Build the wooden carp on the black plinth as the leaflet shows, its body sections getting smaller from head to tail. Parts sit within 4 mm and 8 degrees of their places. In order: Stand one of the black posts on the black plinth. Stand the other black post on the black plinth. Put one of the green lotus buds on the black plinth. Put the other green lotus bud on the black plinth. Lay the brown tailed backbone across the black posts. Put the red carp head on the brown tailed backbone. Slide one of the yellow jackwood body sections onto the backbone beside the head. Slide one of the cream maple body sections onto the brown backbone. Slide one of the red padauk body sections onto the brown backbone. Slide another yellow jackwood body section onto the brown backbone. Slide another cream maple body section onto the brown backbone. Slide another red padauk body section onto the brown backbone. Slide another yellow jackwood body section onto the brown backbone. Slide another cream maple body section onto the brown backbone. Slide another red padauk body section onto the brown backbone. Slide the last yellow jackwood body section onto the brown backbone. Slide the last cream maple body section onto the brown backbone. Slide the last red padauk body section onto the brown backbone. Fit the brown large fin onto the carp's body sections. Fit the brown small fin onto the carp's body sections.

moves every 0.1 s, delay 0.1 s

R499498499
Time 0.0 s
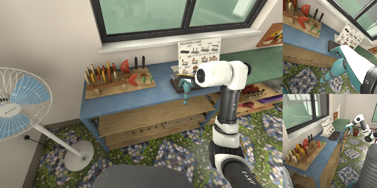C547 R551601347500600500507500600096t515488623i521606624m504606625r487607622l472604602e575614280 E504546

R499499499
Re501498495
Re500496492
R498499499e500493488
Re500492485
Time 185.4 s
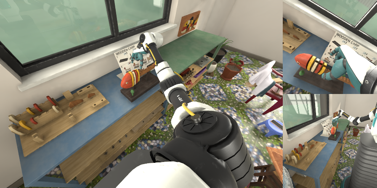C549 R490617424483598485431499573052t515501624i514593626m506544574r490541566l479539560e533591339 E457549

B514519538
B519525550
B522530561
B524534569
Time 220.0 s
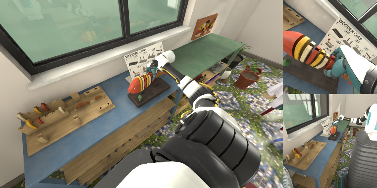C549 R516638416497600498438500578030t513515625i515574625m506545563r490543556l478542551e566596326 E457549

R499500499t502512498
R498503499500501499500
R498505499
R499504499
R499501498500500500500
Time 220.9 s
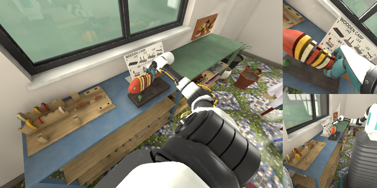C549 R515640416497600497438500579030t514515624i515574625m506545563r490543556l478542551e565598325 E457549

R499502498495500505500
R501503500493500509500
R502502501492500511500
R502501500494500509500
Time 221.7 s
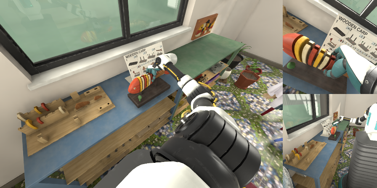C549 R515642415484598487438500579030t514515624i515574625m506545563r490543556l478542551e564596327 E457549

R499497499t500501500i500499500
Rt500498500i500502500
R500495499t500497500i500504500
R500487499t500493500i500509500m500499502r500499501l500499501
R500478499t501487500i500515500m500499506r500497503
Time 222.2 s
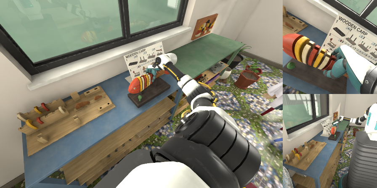C549 R515642415484598487438500579033t514513624i515577626m506545563r490543556l478542551e564596327 E457549

R499470498t501491500m500498507r500498506l501498505
R499466498t501496500m500499507r500499504l501499504
R500463498i500501500m500500505r500500503
R500463499m500501504r500500502l500500502
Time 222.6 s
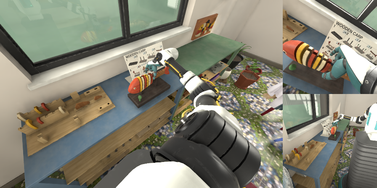C549 R515633415484598487438500579050t515502624i515591626m506543570r490540561l478539555e567591328 E457549

R500467499r500500502
R499475499r500500502l500500502
R500485498r500500502
R499493498r500500502l501500502
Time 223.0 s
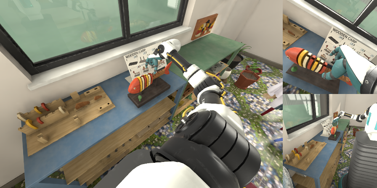C549 R515621416484598487438500579050t515502624i515591626m506544574r490540563l478539557e570586330 E457549

Rr500500502
hold
hold
B501502503
B504507512
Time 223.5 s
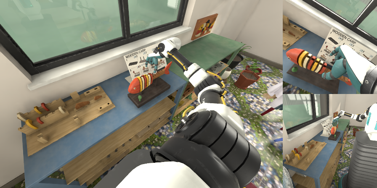C549 R515620415484598487438500579050t515502624i515591626m506544574r490540566l479539559e570585330 E457549

B509515526
B513523541
B517530553
B520536563
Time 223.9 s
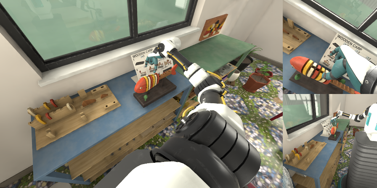C549 R514619415483598487438500579050t515502624i515591626m506544574r490540566l479539559e568585330 E457549

B523541570
B523543575
B524545578
B523544576
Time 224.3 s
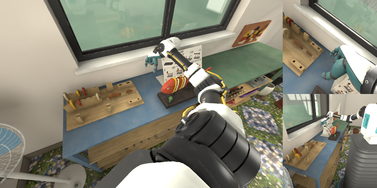C549 R514620415484598487438501579050t515502624i515591626m506544574r490540566l479539559e570585329 E457549

B523543573
B520538567
B518532557
B515526546
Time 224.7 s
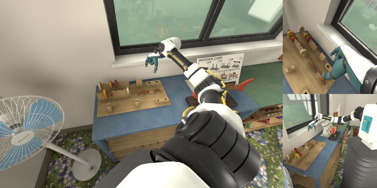C549 R515620415484598487438501579050t515502624i515591626m506544574r490540566l479539559e571585330 E457549

B511519534
B506511519
hold
hold
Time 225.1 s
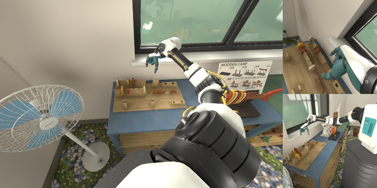C549 R516620416484598487438501579050t515502624i515591626m506544574r490540566l479539559e572585330 E457549

hold
hold
hold
R485498497500504500500t500501500i500499500
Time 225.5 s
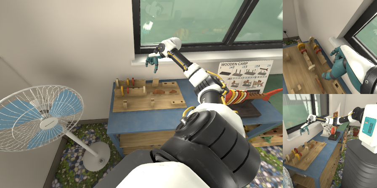C549 R515620416484598487438500579050t515502624i515591626m506544574r490540566l479539559e569585330 E457549

R474498497500508500500t500505500i500497500
R459499495500512500500t500501500i500499500
R451499494500515500500t500504500i500497500
R445499491500517500500t500498500i500501500
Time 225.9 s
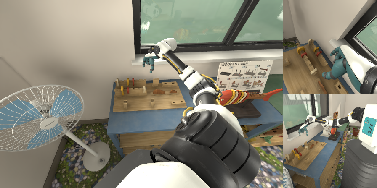C549 R507620415483598488445501584046t515505624i515589626m506544574r490540566l479539559e564591330 E457549

R443498489500518500500
R442498486500518500500
R444500484501517500500
R448509482501516500500
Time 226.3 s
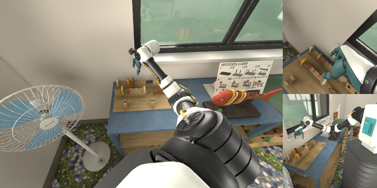C549 R486620412480598492466501594048t515504624i515590626m506544574r490540566l479539559e542606329 E457549

R455521483500514500500
R465535486500512500500
R474545491500509500500
R481551493500506500500
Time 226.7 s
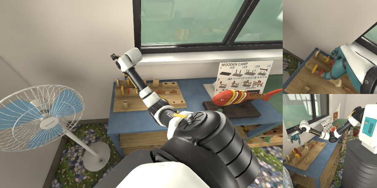C549 R469627406478597496485500599048t515503624i515590626m506544574r490540566l479539559e520615321 E457549

R485548495501504500500
R489539496501503500500
R492528497501503500500
R496514498
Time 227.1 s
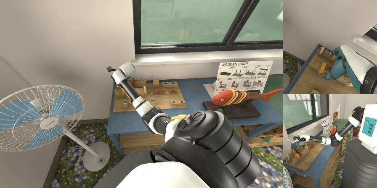C549 R463645405478597498491500600048t515503624i515590626m506544574r490540566l479539559e514619313 E457549

hold
R500499499
hold
hold
R501505498t500505500i500497500
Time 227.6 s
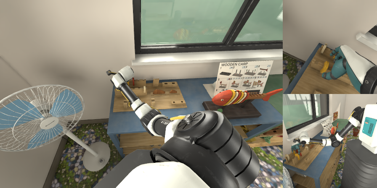C549 R462649405478597498493500600048t515503624i515590626m506544574r490540566l479539559e513620312 E457549

R501513498
R502521498i500497500
R501521499t500504500i501497500
R501521499t500504500
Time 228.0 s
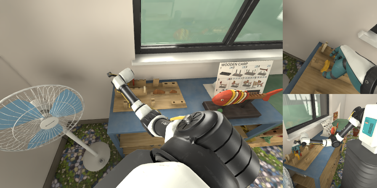C549 R462654405478597498493500600043t515508624i515587626m506544574r490540566l479539559e513621311 E457549

R501519499t500504500i500497500
R501517498t500504500i500496500
R500514498i500496500
R499508498t500503500i500496500
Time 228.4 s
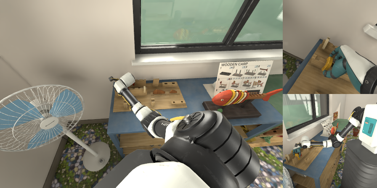C549 R463662405478597498493500600036t515512624i515583626m506544574r490540566l479539559e513621310 E457549

Rt500503500i500495500
Rt500503500i500495500
Rt500504500i500495500
Rt500504500i500494500
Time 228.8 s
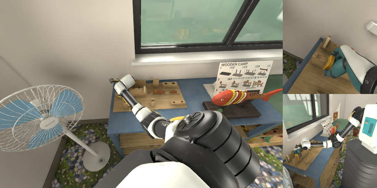C549 R462665405478597498493500600030t515516624i515577626m506544574r490540566l479539559e513622309 E457549

Rt500502499i500496499
Rt501506499i501492499m500500498r500500498l500500499
Rt501511498i501489498m500500497r500500497l500500497
Rt501512498m500500497
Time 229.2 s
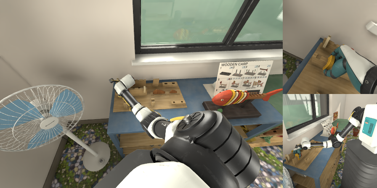C549 R462665405478597498493500600028t515516624i515575626m506544573r490540565l479539558e513622309 E457549

Rt501513498i501488498m500500497r500500497l501500498
Rm500500497r500500497l501501498
R500494499m500500497l501501498
R500486499t500512499m500500497r500500497l500500498
R500476499m500500497l500500498
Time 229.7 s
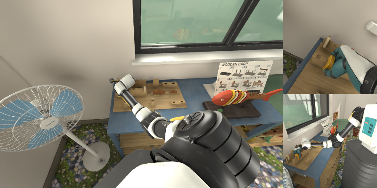C549 R462665404478597498493500600027t515517624i515575625m506544568r490540561l479540555e513622309 E457549

R500470499m500500497r500501497l500500498
R500466499
R500463499m500501497l500501498
R500457499r499501499
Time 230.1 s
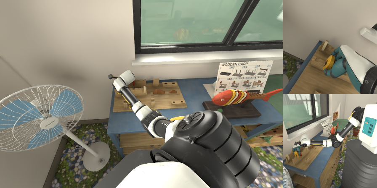C549 R462655405478597499493500600027t515517624i515575625m506544565r491541558l479540552e513621311 E457549

R501450499
R501445499
R502442500500499500500r500501499l500501500
R506444501499497500500
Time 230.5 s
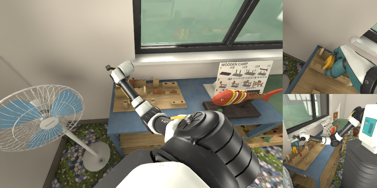C549 R463638405478597499493500600028t515517624i515575625m506545563r490542557l478541551e513618314 E457549

R511444504500496500500
R518448507500493500500
R528455512500490500500
R537467515499487500500
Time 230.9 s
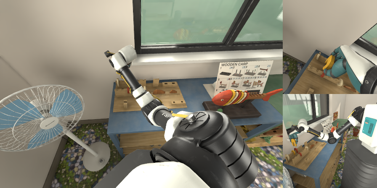C549 R466618406478597498488500599028t515517624i515575625m506545563r490542556l478542551e515612323 E457549

R542480518499485500500
R539490516500485500500
R532495512500488500500
R519497506500493500500
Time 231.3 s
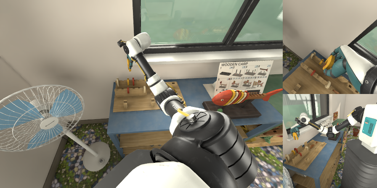C549 R481609413479598493470501595028t515517624i515575625m506545563r490542556l478542551e531603332 E457549

R508497502
hold
R500498499
hold
